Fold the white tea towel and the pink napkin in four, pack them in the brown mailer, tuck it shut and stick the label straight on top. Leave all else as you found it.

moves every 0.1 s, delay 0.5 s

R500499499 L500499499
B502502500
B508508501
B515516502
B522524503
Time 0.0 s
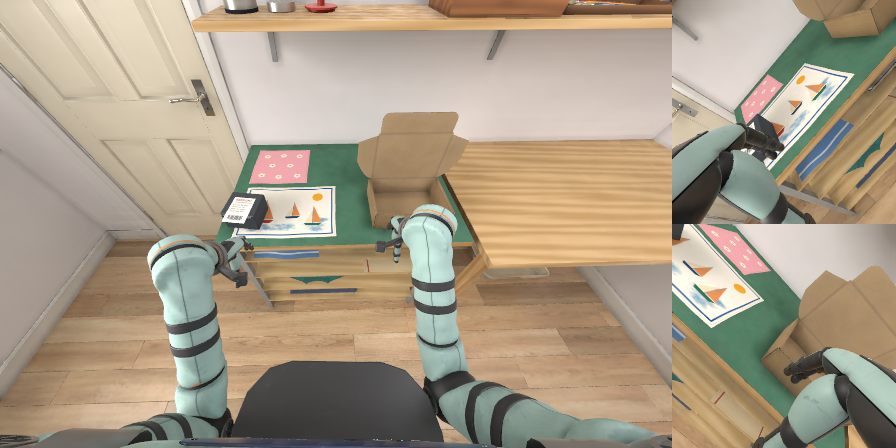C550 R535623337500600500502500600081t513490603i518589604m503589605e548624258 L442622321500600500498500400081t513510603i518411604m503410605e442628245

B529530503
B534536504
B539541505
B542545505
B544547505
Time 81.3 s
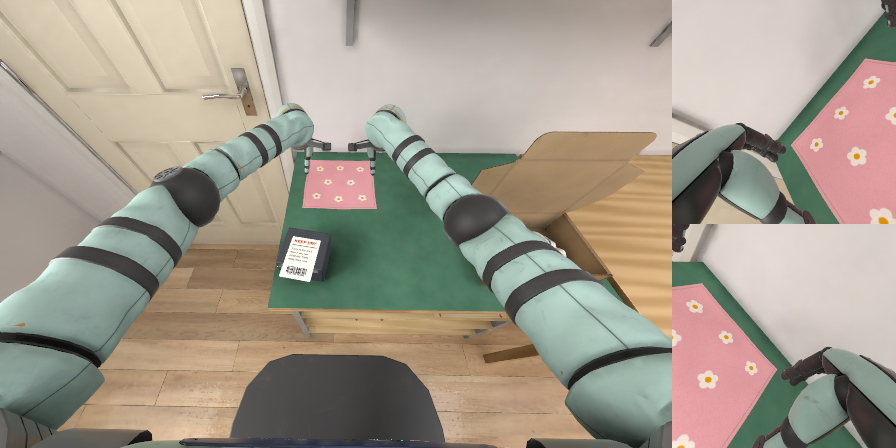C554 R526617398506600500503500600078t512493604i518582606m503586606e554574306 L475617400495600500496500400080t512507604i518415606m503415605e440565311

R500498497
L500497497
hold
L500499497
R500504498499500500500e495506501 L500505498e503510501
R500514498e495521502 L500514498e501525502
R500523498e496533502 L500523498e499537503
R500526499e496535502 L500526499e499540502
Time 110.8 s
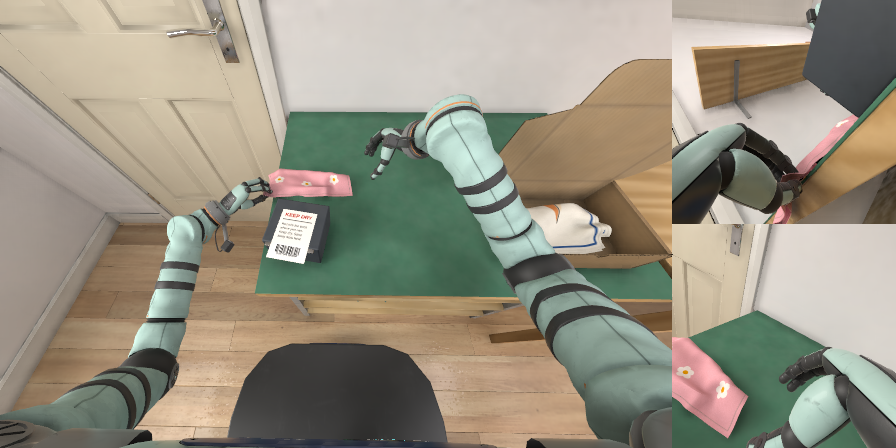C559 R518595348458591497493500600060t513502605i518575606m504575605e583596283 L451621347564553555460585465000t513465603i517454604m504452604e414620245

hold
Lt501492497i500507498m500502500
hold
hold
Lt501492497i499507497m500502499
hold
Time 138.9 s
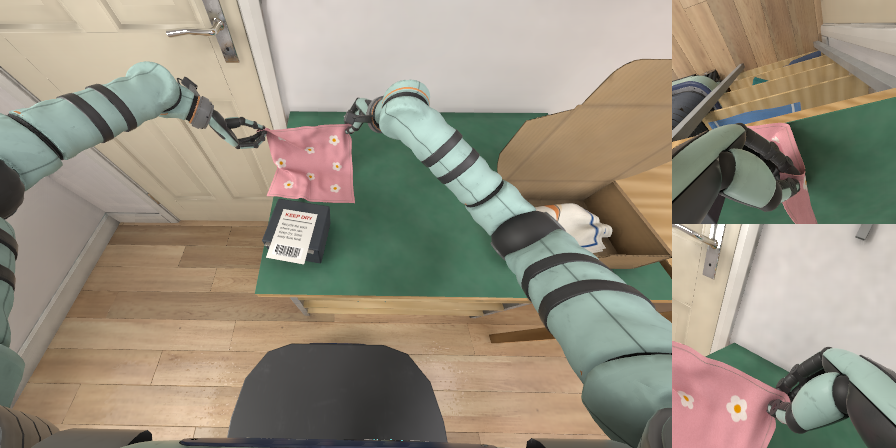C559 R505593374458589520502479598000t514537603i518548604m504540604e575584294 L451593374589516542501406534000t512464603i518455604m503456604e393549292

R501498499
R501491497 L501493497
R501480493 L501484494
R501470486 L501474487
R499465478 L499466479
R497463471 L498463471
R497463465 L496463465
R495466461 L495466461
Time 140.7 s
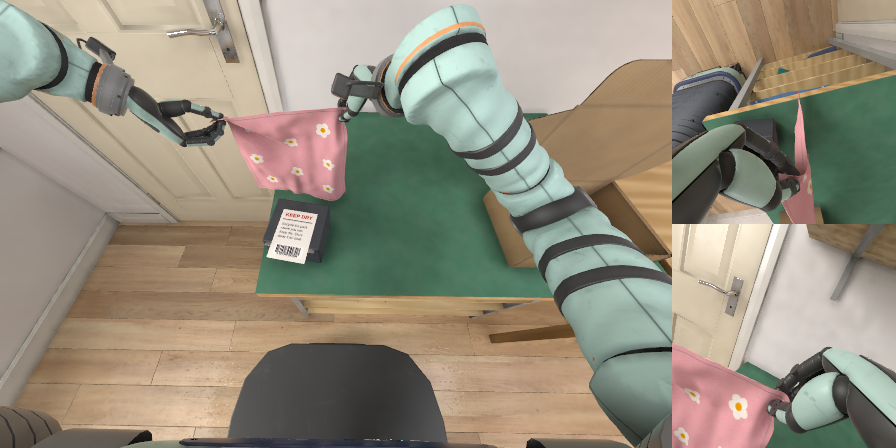C559 R500561341458588521502478598000t514537603i518548604m504540604e578572299 L446563341588516544500406534000t512464603i518455604m503456604e373530265

R501509525 L501508524
R501509529 L502508529
R502510531 L502510532
R502513532 L502513533
R502516532 L501516532
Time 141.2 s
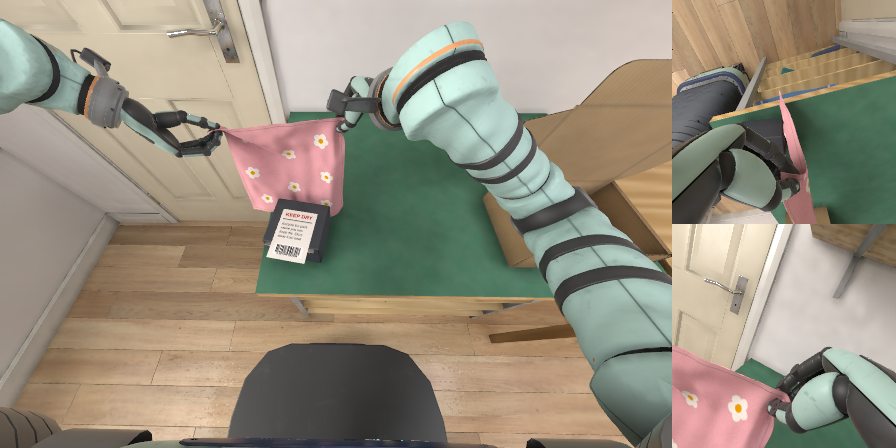C559 R499564338458589520502479598000t514537603i518548604m504540604e578573298 L445566339589516543501406534000t512464603i518455604m503456604e371530263

R502520531 L501519531
R502524530 L502523530
R502526527 L502526527
R502527524 L502528524
R502527519 L502527519
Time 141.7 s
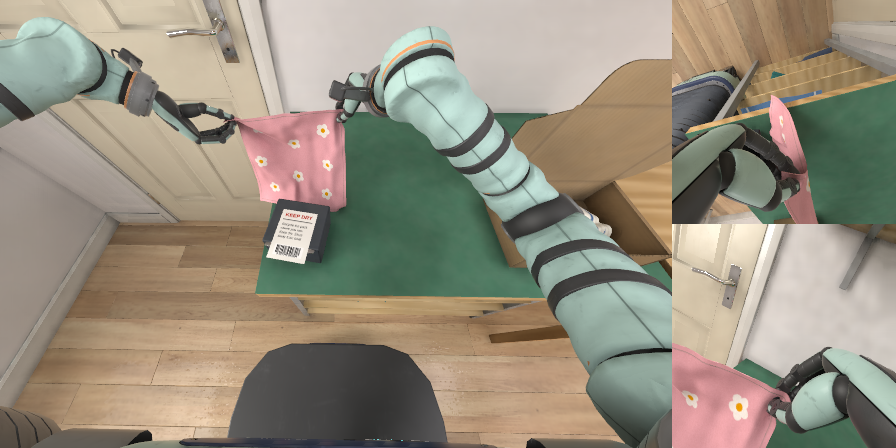C559 R500570354458589519502480598000t514537603i518548604m504540604e576576298 L445572355589516542501406534000t512464603i518455604m503456604e378536276

R502526513 L502525513
R502518507 L502517507e512518508
R502507502 L501507502
hold
hold
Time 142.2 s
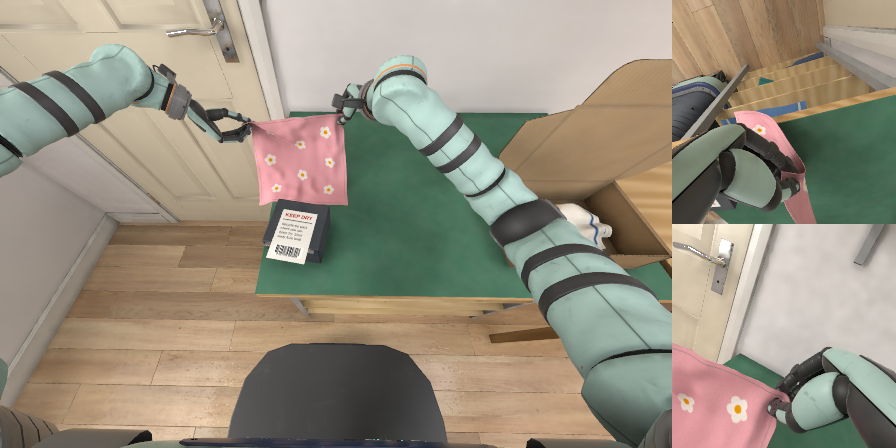C559 R500584370458589519501480598000t514537603i518548604m504540604e573580297 L446586371590516542501406534000t512464603i518455604m503456604e388546289

hold
hold
hold
R501510492502499502500 L502507494
R502521485505499503500 L502515487501499500500
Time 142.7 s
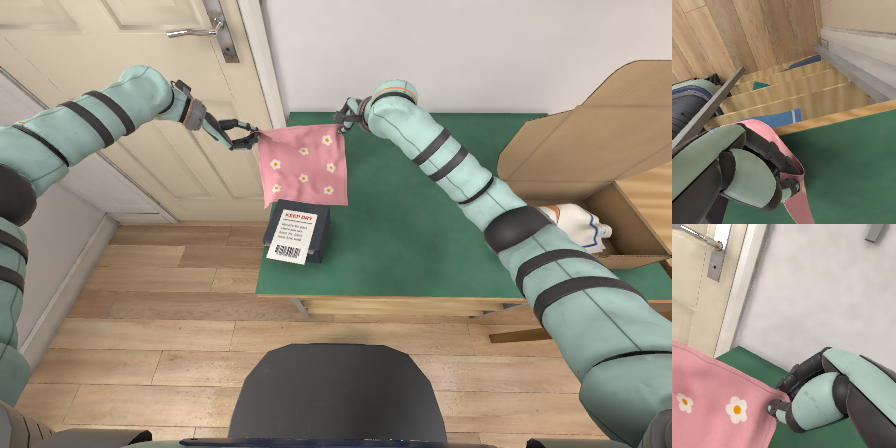C559 R500593375458589520502479598000t514537603i518548604m504540604e572583295 L446595375589516542501406534000t512464603i518455604m503456604e392553292

R502520477507499504500 L502516479
R501515471508499504500 L501513473502500500500
R501513468508498504500 L501512471504500500500
R501514468508498504500 L501513472504500500500
R501516469508498504500 L501515472504501500500
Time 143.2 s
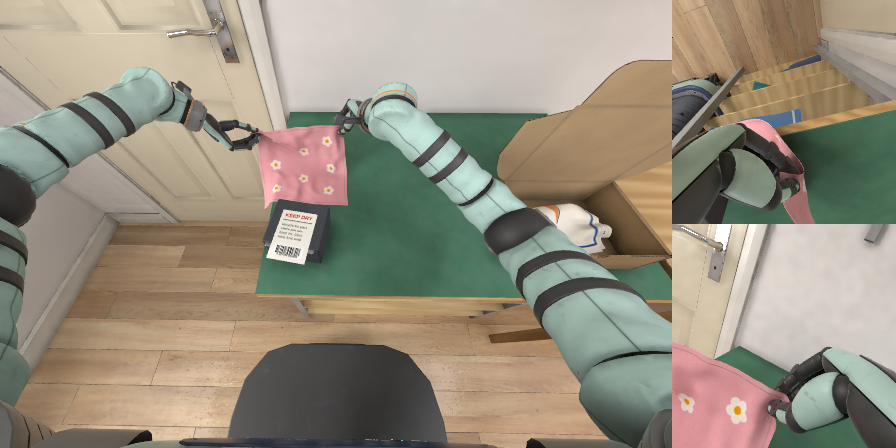C559 R501595374457588521502478598000t514537603i518548604m504540604e573585294 L446596375589516542501406534000t512464603i518455604m503456604e392554291

R501517470508498503500 L501516472504501500500
R501518471508499503500e509521471 L501517473504501500500
R501518472507499503500e507519471 L501517475504500500500
R501517477505499502500e503516474 L501516479504500500500
R501514484504500501500e500511480 L501513484
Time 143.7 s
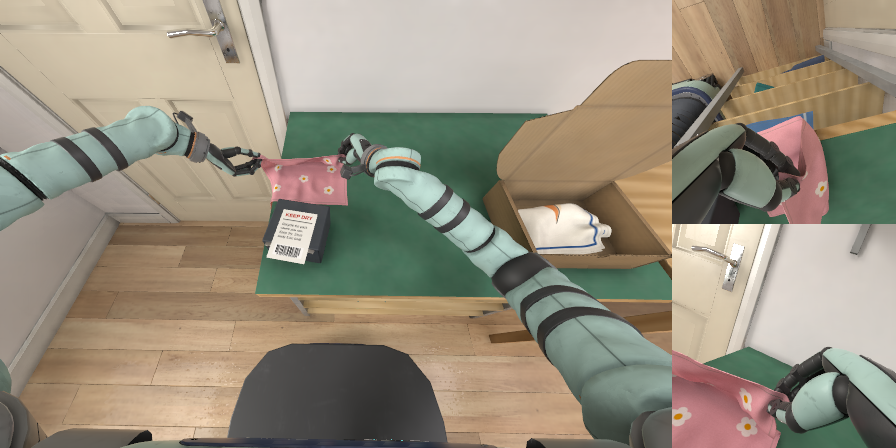C559 R501605359451581532501464593000t514537603i518548604m504540604e580600280 L447605362588514545500404529000t512464603i518455604m503456604e382556282

R500508491502500500500 L501507491
hold
hold
hold
R501498499
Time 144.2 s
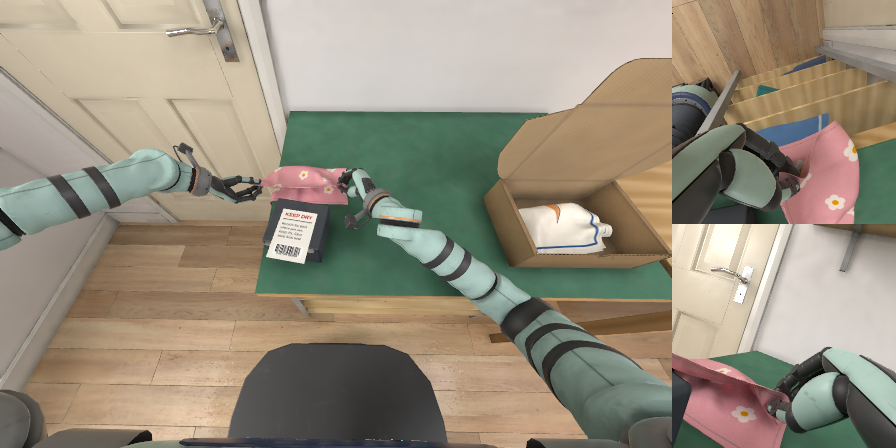C559 R501614345446573541501452588000t514537603i518548604m504540604e583611264 L447615348589510545501402521000t512464603i518455604m503456604e375558273

hold
hold
hold
hold
hold
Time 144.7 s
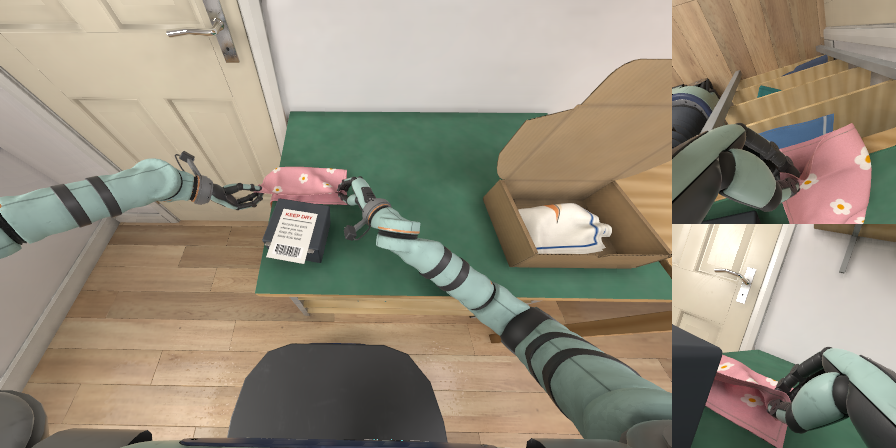C559 R501617343446573542501450587000t514537603i518548604m504540604e583613261 L447617346589510545500402521000t512464603i518455604m503456604e375559272

hold
Rt500504498i500498499m500500499 Lt501499500i499500500m500496501
Rt499494501i500504501m500509501 L500498499t500519505i500481504m500478504
Rt498484502i500510501m500516501 Lt501535503i500464502m500467503
Rt498482502i500511501m500514500 Lt501539501i500466501m500467501
Rt499486501m500513500 Lt500528497i500476497
Lm500488498
Rm500504501
Rt500499500 Lt500503500
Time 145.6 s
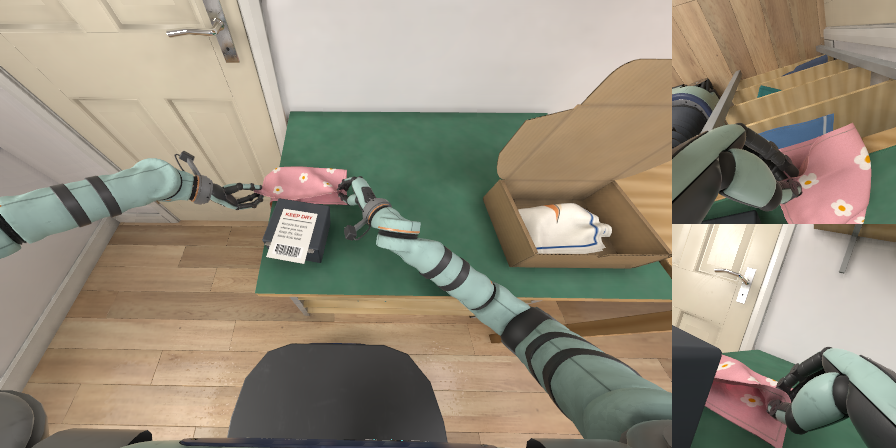C559 R501616343446573542501450587000t514535603i518550604m504544604e583613261 L447617346589510545500402521015t512472606i518446607m503444607e375559272

hold
hold
R502498499 L499498499
R504498499 L497498499
R512496495 L488499498501501500500
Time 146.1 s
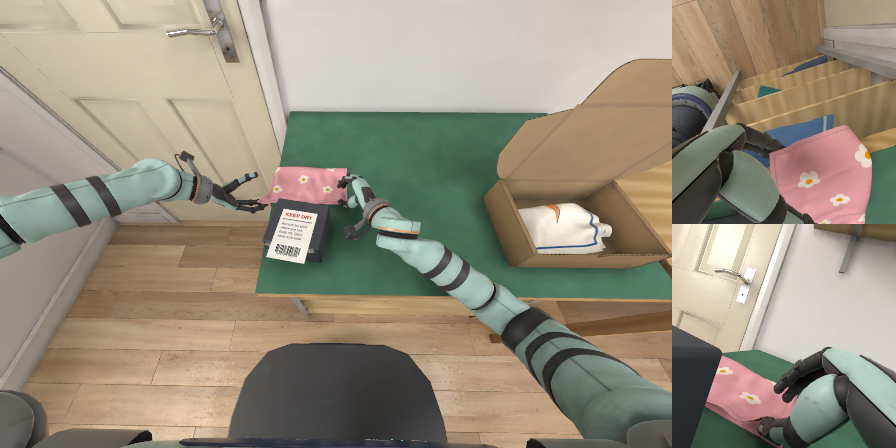C559 R501616343446573542501450587028t513519604i518559605m504560605e583613261 L447617346589510545500402521078t512506604i518415605m503415606e375559272

R524493491 L476500496
R527488490498499497500 L476502500503505499500
R525482491495499493500 L485504507505512499500
R519481495494499492500 L493507513506515498500
R513484497495499493500 L496509516507516498500e519530517
